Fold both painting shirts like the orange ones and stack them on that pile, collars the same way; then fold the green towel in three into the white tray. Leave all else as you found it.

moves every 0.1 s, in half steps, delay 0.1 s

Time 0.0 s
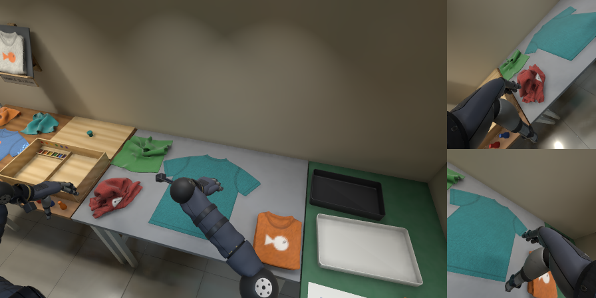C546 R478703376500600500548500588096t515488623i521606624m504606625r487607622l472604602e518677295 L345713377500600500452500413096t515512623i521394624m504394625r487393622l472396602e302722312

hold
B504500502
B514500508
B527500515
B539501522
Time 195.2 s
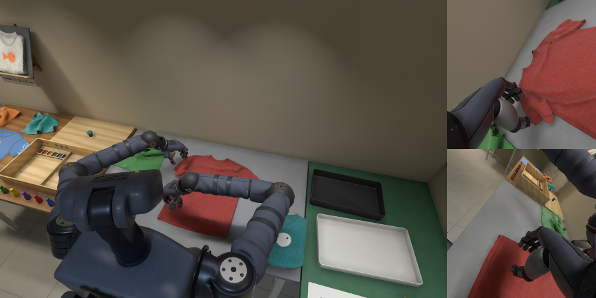C546 R442741394500600500410500544041t515519624i521575625m504575626r487576622l472578609e543687367 L441742457499600501421500439042t515482624i521424626m504424626r487424622l472422610e356693397

R467520488500486500500 L495510491500504500500
R472520490500488500500 L495510491500504500500
R473518492501488502500 L495510491500504500500
R477516494501488502500 L498510492500504500500
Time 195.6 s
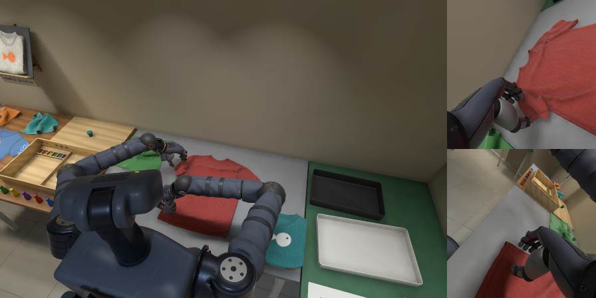C546 R435745391501600500406501534041t515519624i521575625m504575626r487576622l472578609e537689369 L440745455500600500419500441042t515482624i521424626m504424626r487424622l472422610e354694396

R479516495500490500500 L498508492500504500500
R482514496500492500500 L499506494
L498504496
R497502499500498500500
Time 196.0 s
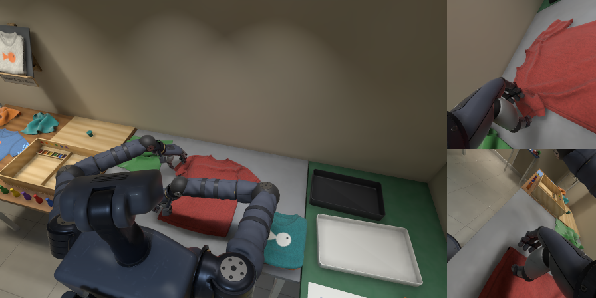C546 R430748390500600500404500527041t515519624i521575625m504575626r487576622l472578609e532691371 L439746454500600500418500443042t515482624i521424626m504424626r487424622l472422610e353695395

hold
hold
R496506500 L496508500
R491512500 L490516498
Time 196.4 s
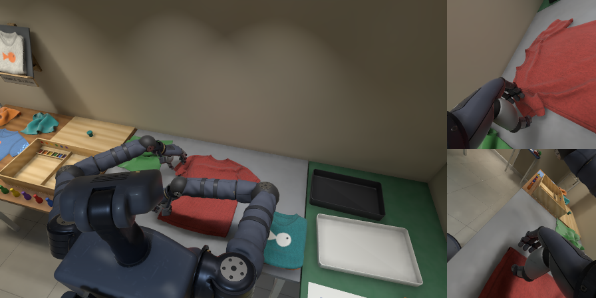C546 R430748390500600500404500527041t515519624i521575625m504575626r487576622l472578609e532691371 L439747454500600501418500443042t515482624i521424626m504424626r487424622l472422610e353695395

R488518499 L487522498
R490522498 L488524499
R495524498 L493526499
R499522498 L497528499
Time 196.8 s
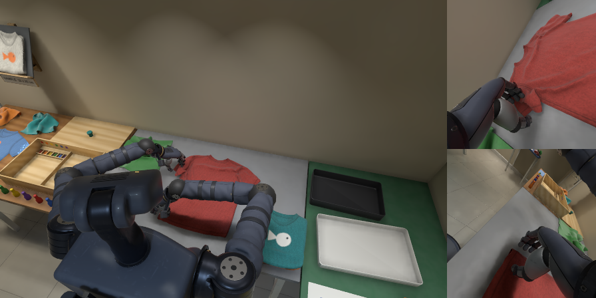C546 R428753390500600500404501527041t515519624i521575625m504575626r487576622l472578609e530694371 L436752453500600500418500443042t515482624i521424626m504424626r487424622l472422610e352696394

R500518500 L502526499
R500516500 L502520499
hold
L499508498
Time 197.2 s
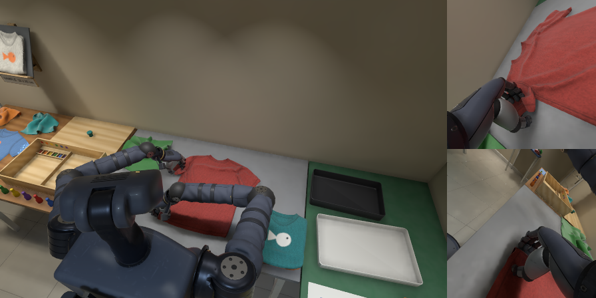C546 R428756390500600500404500527042t514518624i521575625m504575626r487576622l472578609e529696370 L437756453500600501418501443042t515482624i521425625m504425625r487424622l472422610e353699393

Rt501500500
hold
Rt501504500i500496500m500495500r500496500l500495500 Lt500495500i501504500m500504500r500504500l500502499
Rt501505500i500495500r500495500 Li500505500m500505500r500505500l500503499
Lt500498500i500501500m500501500r500506500l500506500
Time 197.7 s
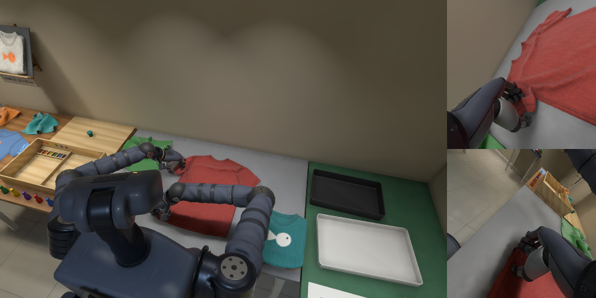C546 R428756390501600500404501527038t514519624i521573625m504572626r487574622l472575609e529697370 L437756454501600501418501443038t515479624i521426625m504426625r487426622l472424609e352699393

Rr500494500l500494500 Lt500492498i500505499m500502499r500506500l500507500
Rt501510498i500495499m500497499r500494500l500494500 Lt500498500i500502500m500501500
Rt502518496i500492498m500495498r500495500 Lt500493499i500505500m500503500r500503500
Rt502520495i499490498m500494498r500497500l500497500 Lt500499501m500504501r500502500l500502500
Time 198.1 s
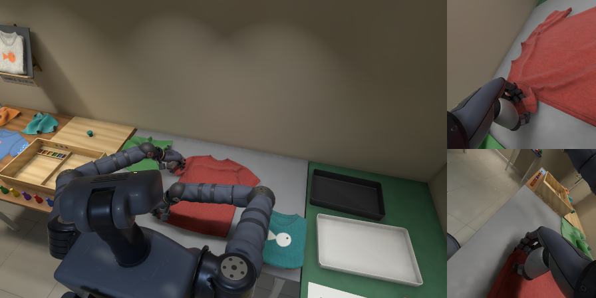C546 R428756390501600500404501527027t515526624i521568625m504569625r487567622l472568609e529696370 L437756454501600501418501443030t515474624i521429625m504429625r487433622l472431609e353699393

Rt501514496i499493498m500495499r500497500l500497500 Lt500498500i500505500m500504500
Rt500508498i500494499m500496500r500496500l500497500 Li500504500m500505500
Rt500505499i500496499m500496500r500496500l500496500 Lt500495499m500501499r500503500l500503500
Ri500496500r500497500 Lt501488497i500506498m500503499
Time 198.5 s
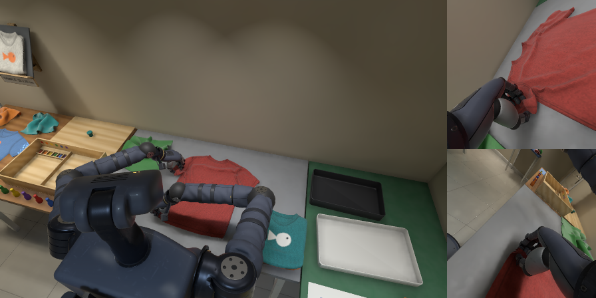C546 R428757390500600500404500527004t516542620i521560623m504562624r487562622l472565609e529697370 L437756454501600501418501443023t515472624i521434625m504433625r487434622l472432609e353699393

Rt500501500m500497500r500497500l500496500 Lt501481494i500510497m500504498r500503500l500503500
Rt500501500r500497500 Lt501485495m500504499
Rt501506498i500494498m500496499r500497500l500497500 Lm500503500r500502500l500502500
Rt501507498m500496499r500497500 Li500504499
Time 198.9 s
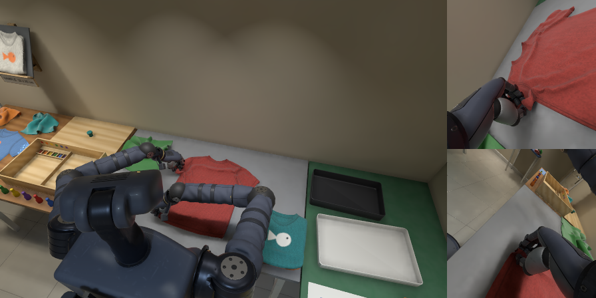C546 R428757390500600500404500527002t516542620i520558624m504559624r487559622l472560609e529697370 L437756454500600501418501443003t516456620i521440623m504437623r487438622l472436609e353699393

Rt501508497i500494498l500498500 Li500505499m500502500r500502500l500502500
Lt501495499m500503500
Ri500493498m500496499r500499500 Lt501494499i500506499r500502500l500502500
Rt501508497l501499500 Lm500503499
Rr500499500 Lt500493497i499507498m500503499r500502500l500502500
Rt501509497i499492498m501496499r500499500l500499500 Lt500492497i499508498m500504499r500502500l500502500
Rr500499500l500499500
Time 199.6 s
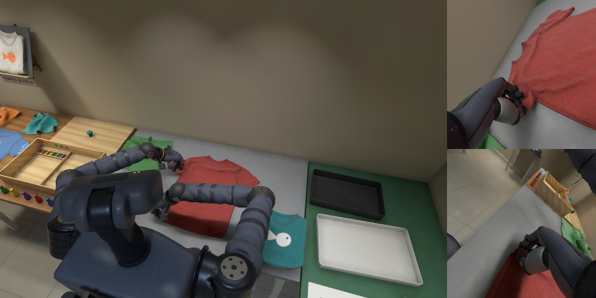C546 R428756390500600500404500527000t516542621i521558624m504558624r487555622l473557609e529697370 L437756454500600501418501443001t516456621i521440624m504440624r487442622l472440609e353699393

Rt501510497r500499500l500499500
Ri500491497m500495498r500498500l500498500 Lt501491497i500509498r500502500l500501500
Rt501511496 Li500509497
Lt501490496m501503500l500502500
Ri499490497r500499500l500499500 L497506499499502503500i499509497r500501500
R501498502e501494502 L492502502500506500500
R501496502t501512496e502490504 L486494507501512497500t501489496i500510497m500503499r500501500l500501500
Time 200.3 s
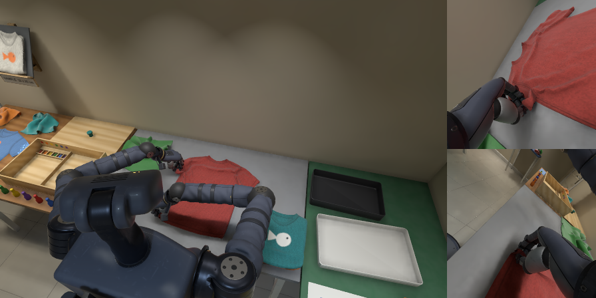C546 R428756390500600500404500527000t517542622i521558625m504557625r487553622l472555609e529697370 L437756454500600501417501444000t516456621i521441625m504442624r487444622l472443609e353699393

R500492500m500494498r500499500 L481486515502518495500
R500488500i500490496 L480478517503524494500r500501500l500501500
R502486499t501513495i500489496r500499500l500499500 L483472516503526494500t500489495i499511496m500503499r500501500l500501500
R504486498501500502500m501494498r500499500 L487470514502526495500r500501500
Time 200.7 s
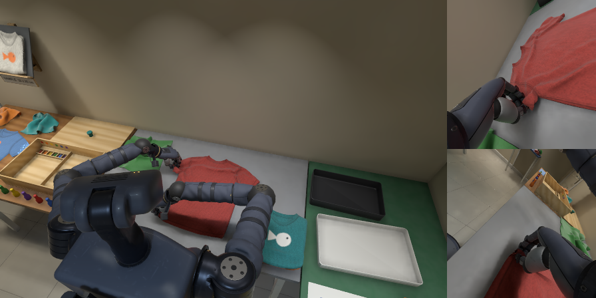C546 R428755390500600500404500527000t516542622i520558625m504556625r487552622l472554609e529695371 L433753456504600502411504455000t517456622i522441625m504443624r487445622l472444609e351698393

R505486497500500504500l500499500 L492470511502526495500m500503499
R506488499500500504500i499488496r500499500 L494472510502526495500e509490509
R506490499502500504500 L496476509501522497500
R505492497l500499500 L497480506501518497500
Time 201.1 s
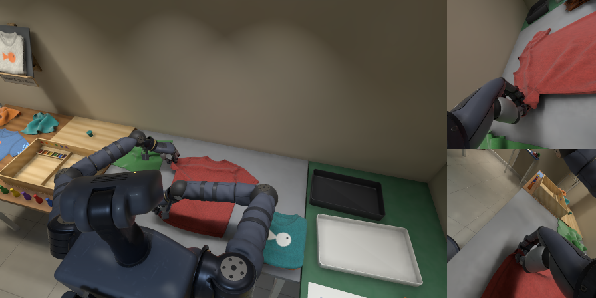C546 R429752390498600500404498527000t517542622i521558626m504556625r487551622l472553609e532694370 L431747459509600503404509474000t517456622i521441625m504444624r487446622l472444609e352696394

R504496498t501514494m500494497 L499488503t500488495
L500494500500504500500
hold
Lm500503499l500501500
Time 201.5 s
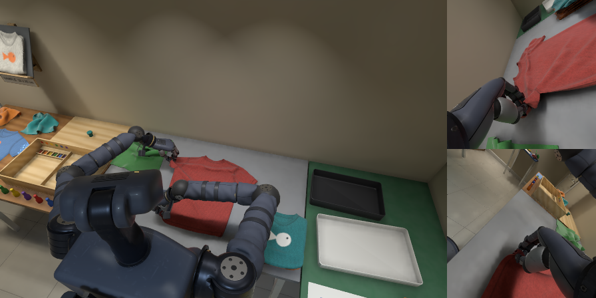C546 R430751390497600501404497527000t517542622i520558626m504555625r487551622l472552609e533693370 L431744460510599502402510482000t517456622i521441625m504444624r487446622l472444609e353696395

hold
Lr500501500
R502498499499500503500 L504496500
R502494499500500504500 L510492497499504503500
R504492498503500505500 L515488494500506504500
R504492498503500505500 L517486493500506504500
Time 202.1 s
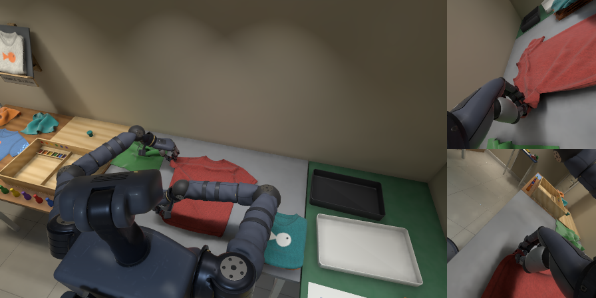C546 R430750390496600501404496527000t517542622i520558626m504555625r487551622l472552609e534694369 L432743459509600502402509483000t517456622i521441625m504444624r488447622l472445609e354695396

R505492497501500506500 L521484493498508505500
R507492496501500506500 L523484492498510505500
R508492498502500508500 L528486492499510507500
R510492497503500510500 L531484490499510507500
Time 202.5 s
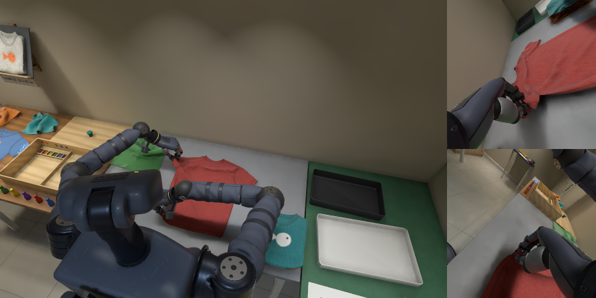C546 R431749389491600502404491527000t517542622i520558626m504555625r487551622l472552609e537694368 L436740458505600501401505489000t517456622i521441625m504444624r488447622l472445609e358694398

R513492495503500510500 L535484488500510509500
R515490494503500510500 L539486488500510509500
R518492495503500510500 L543488487500512509500
R520494496503500510500 L544490486499514512500
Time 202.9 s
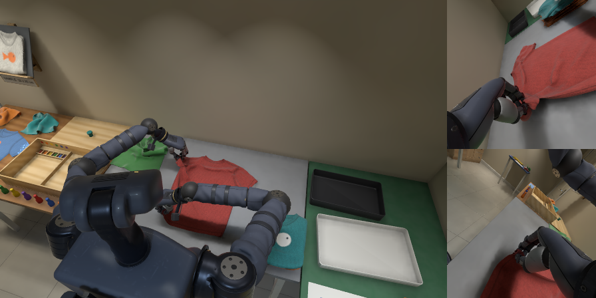C546 R433746389484599504405483527000t517542622i520558626m504555625r487551622l472552609e542696364 L443737456499600500400499497000t517456622i521441625m504444624r488447622l472445609e365691402

R521496493503500510500 L546494485499514512500
R523500492504500512500 L549498485501512511500e547486516
R525502491504500512500 L549502485501512511500e549484515
R525502491502500512500 L548504484502514512500
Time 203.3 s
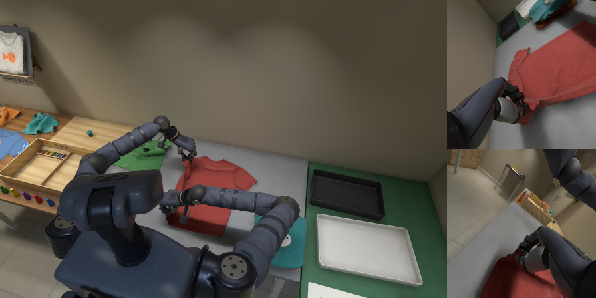C546 R438746388476597507407475526000t517542622i520558626m504555625r487551622l472552609e549697359 L453736453491600501401491507000t517456622i521441625m504444624r488447622l472445609e375689406

R526502493502500512500 L548508484502514512500
R523504492502500512500 L546510485503512510500
R521506493504500512500 L544514486503512510500
R521508493504500512500 L541518487503514510500
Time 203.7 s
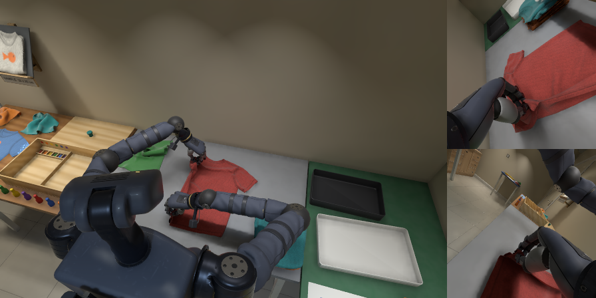C546 R443746386467594509410466526000t517543622i520558626m504555625r487551622l472552609e556698353 L463737450482598504403482517000t517456622i521441625m504444624r488447622l472445609e386687408

R520510494504500512500 L536522488503514510500
R517512493503500510500 L533524489503512510500
R513512495502500508500 L527526490503510510500
R512512496502500508500 L522528491503510510500
